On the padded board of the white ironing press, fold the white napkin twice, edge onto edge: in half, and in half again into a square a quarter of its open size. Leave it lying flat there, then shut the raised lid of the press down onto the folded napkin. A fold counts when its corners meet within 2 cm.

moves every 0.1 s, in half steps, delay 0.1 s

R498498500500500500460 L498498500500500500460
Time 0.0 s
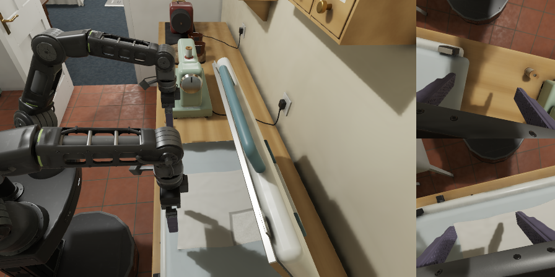C545 R483664337500600500486500599110e401589318 L470664435500600500487500599110e386589430

R500500496500500496460 L501500486500500496460
R503504492501500492460 L506504466501500492460
R505506487501500486500 L510506443501500486500
R510508481504498482460 L516510421504498482460
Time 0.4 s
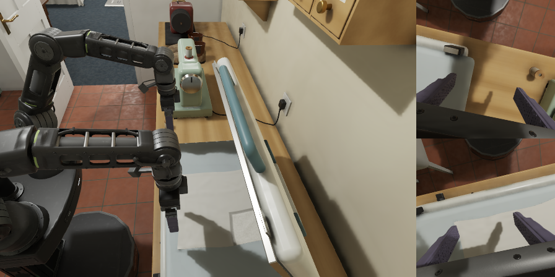C545 R484665336504600500486500599097e400588317 L471665430504600501486500599103e384588430

R511512475504498478460 L520510408504498478460
R513514473503500476460 L523512402503500476460
R513512475503500476460 L523512402503500476460
R514510477505498476461 L523512402503498476460
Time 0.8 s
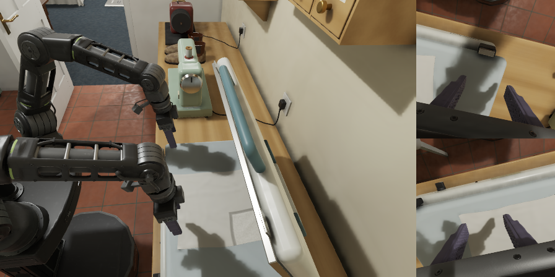C545 R487668331520598503486500599061e393585311 L476667410520598503486500599067e381586425

R515510475505498476500 L523512400503498476463
R513512475503498476500 L521512400503500476500
R512520477503500476500 L520520408503500476500
R510530481502500480500 L519528420502500478500
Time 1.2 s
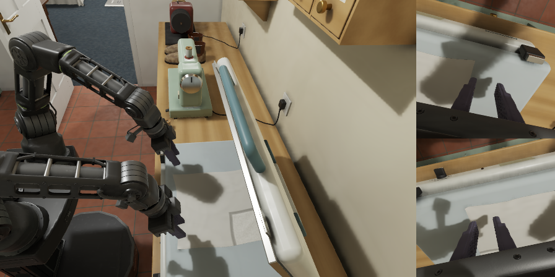C545 R491671325537593506484500599026e386584305 L482671388537593506485500599031e380585415

R505534487501500486500 L512536443502500484500
R503534492501500492500 L505536470
R500524498500500496500 L501526490
R498510502 L498510498500500498500
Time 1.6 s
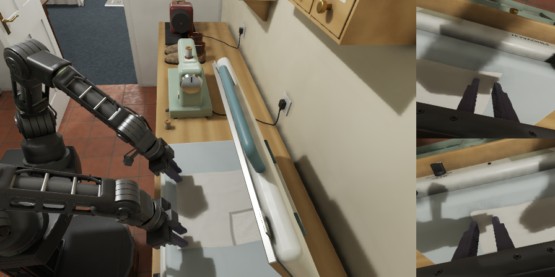C545 R492678323545589507484500599026e385584303 L484678377545589508484500599026e382587406

hold
hold
hold
hold
hold
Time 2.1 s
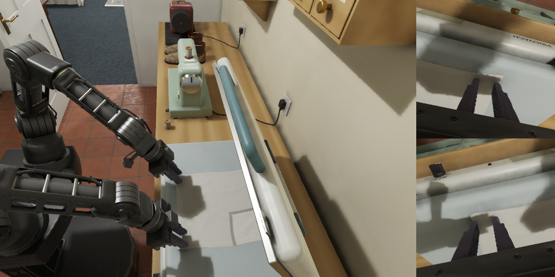C545 R492679323545589507484500599026e385584303 L484679377546589508484500599026e382587405

L498496504
R496496504
hold
R498498502
hold
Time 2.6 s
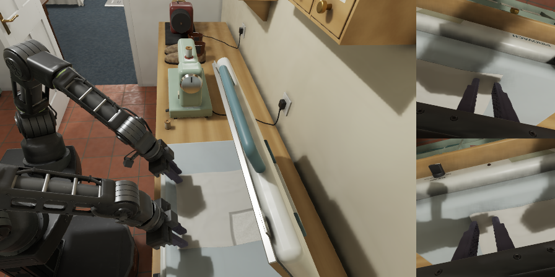C545 R492679323545589507484500599026e385584303 L484679377545589508484500599026e382587405

L498500502
R498502502 L498502502
R498504502 L498502502
R498504502 L498502502
R498504500 L496504502
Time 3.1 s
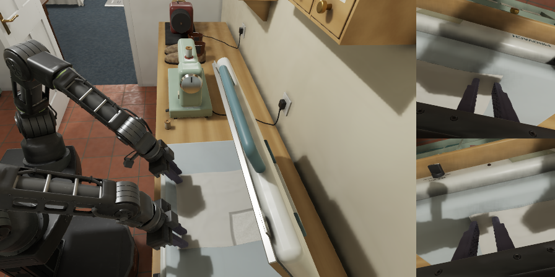C545 R492680323546589507484500599026e385584303 L484679377546589508484500599026e382587405

L496504502
R496500502 L498504500
R496500502
R498502502
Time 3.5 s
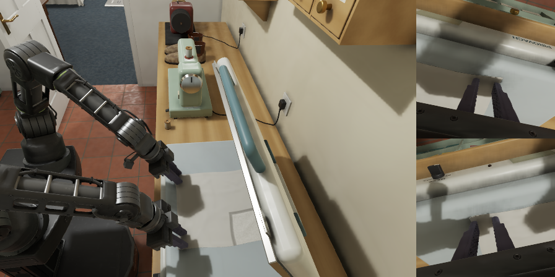C545 R492681323545589507484500599026e386584303 L484681377545589508484499599026e382587405

R498502502 L498502502
R498502502
hold
hold
L498502502
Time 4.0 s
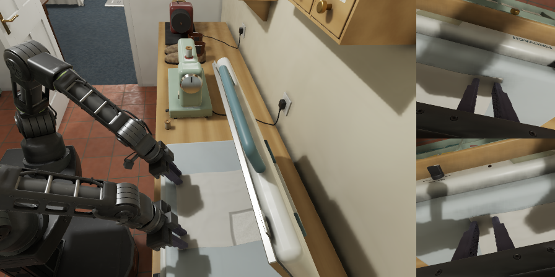C545 R492681323546589507484500599026e386584303 L484681377546589508484500599026e382587405

R498502502
L498504502
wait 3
R498502502500500500490 L498504502500500500490
R498502504500500500490 L498504500500500500490
R497502506500500500490 L498504498500500500490
R497502508 L498502496
R497502506500500500491 L498502496500500502492
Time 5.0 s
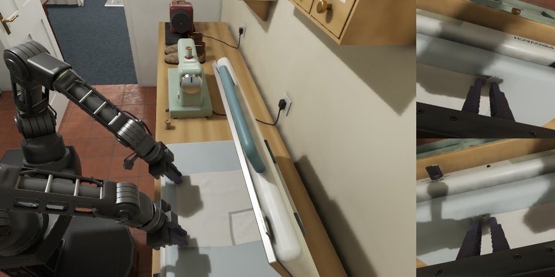C545 R492681324546589507484500599016e386584303 L484681377546588507484500599016e382587405

R497502508500500500492 L498504496500500502492
R495502508500500500492 L499504494500500500492
R495502508500500500492 L499504494500500500492
R497504508 L498502496
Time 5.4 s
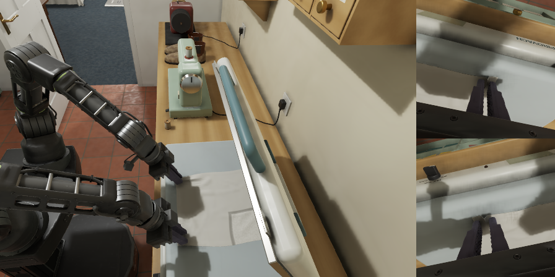C545 R492681325546588507484500599012e386584304 L484681375546589507484500599006e383588404

L498502498500500500495
R498502504500498502495
L498504500
hold
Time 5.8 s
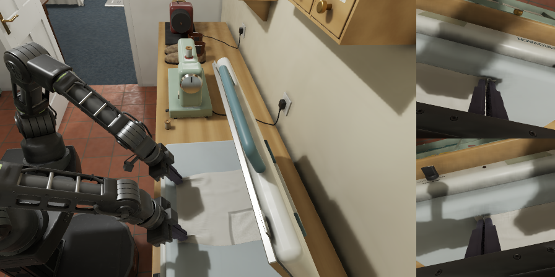C545 R492681325546589507484500599002e386584304 L484681375546589508484500599005e383588403

hold
hold
hold
R500484500 L500484502
R502464500 L502464502
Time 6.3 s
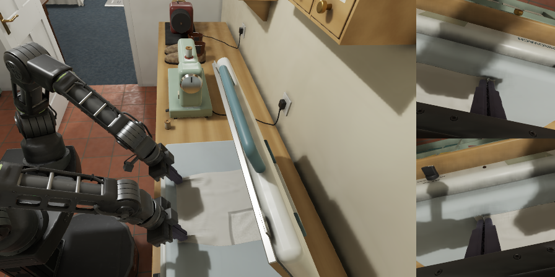C545 R492681325545589507484500599002e386584304 L484681375546589508484500599002e383588403

R504438502 L502438502
R504422502500502498500 L502422502
R502410502 L502410502
R498404502500502498500 L500404502500500498500
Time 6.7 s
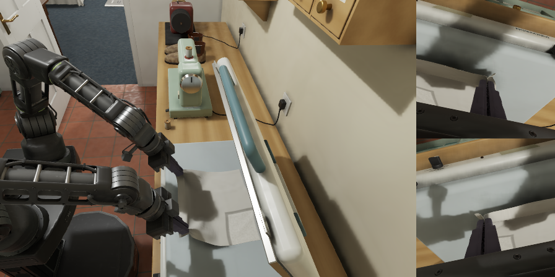C545 R493667325546588507484500599002e383584302 L485667375546589507484500599002e381586406

R492400501500502498500 L496402502
R486400499500504496500 L492402499500502496500
R482402500501504494500 L488402499501504494500
R478404498501502494500 L484402500501504492500
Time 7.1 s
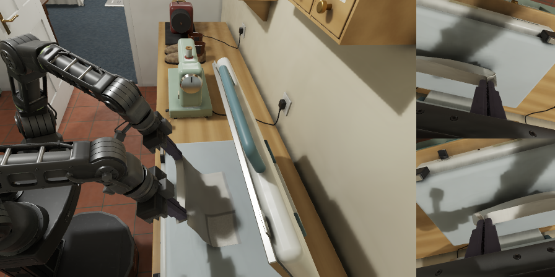C545 R491645325549587507486500599002e377583299 L485645375548588507485500599002e378585409

R476404499501502492500 L480404500501502492500
R476408497501502490500 L478408500501502490500
R478418500501502490500 L480420500501502490500
R482432500501502492500 L482434500501500492500
